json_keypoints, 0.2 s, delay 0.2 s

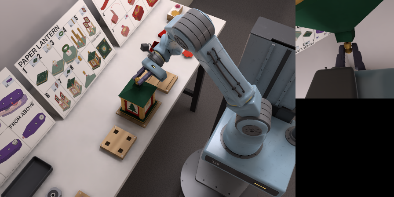R 133 -434 1046, 94 -26 -23, 26 96 -1, 16. Camera 749 -24 1989, -49 -29 -82, -51 86 0
{"arm": {"points": [20.1, -403.0, 1073.9, 127.9, -451.5, 1046.1, 137.5, -416.3, 1045.9]}}

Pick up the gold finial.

{"arm": {"points": [19.9, -402.9, 1067.7, 128.7, -447.7, 1039.9, 136.3, -419.9, 1039.8]}}
